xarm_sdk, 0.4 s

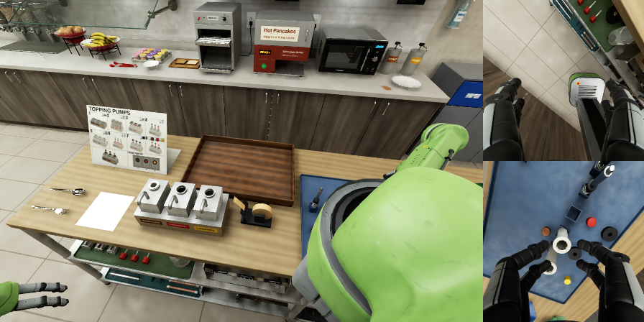R 151 -768 183, -1 0 -100, 97 -26 -1, 42, tips 19 -29 146, 18 29 146, -18 29 147, -18 -29 146. L 470 317 190, 0 0 -100, 0 -100 0, 126, tips 18 74 147, 18 -74 147, -18 -74 147, -18 74 147. Base. Head -35 45. Camera 99 -49 804, 58 -40 -71, -57 -82 0
right.set_servo_cartesian([151.5, -768.5, 183.3, -179.7, 0.1, 75.1])
right.set_gripper_position(284)
right.move_thumb(18.7, -29.2, 146.5)
right.move_index(18.4, 28.9, 146.2)
right.move_middle(-18.4, 29.1, 146.7)
right.move_ring(-18.4, -29.1, 146.5)
left.set_servo_cartesian([469.8, 316.8, 189.7, -179.8, 0.0, -0.1])
left.set_gripper_position(850)
left.move_thumb(18.4, 74.0, 146.6)
left.move_index(18.4, -74.1, 146.5)
left.move_middle(-18.4, -74.1, 146.5)
left.move_ring(-18.4, 74.1, 146.5)
base.move(0.0, 0.0, 0.0)
head.move(-35.0, 45.0)

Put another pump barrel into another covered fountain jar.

right.set_servo_cartesian([147.8, -770.6, 167.2, -179.7, 0.0, 75.0])
right.move_thumb(18.7, -28.8, 146.4)
right.move_index(18.4, 28.6, 146.1)
right.move_middle(-18.4, 28.7, 146.7)
right.move_ring(-18.4, -28.8, 146.4)
left.set_servo_cartesian([470.0, 316.9, 189.6, -179.8, 0.0, -0.1])
base.move(-0.1, -0.1, 0.0)
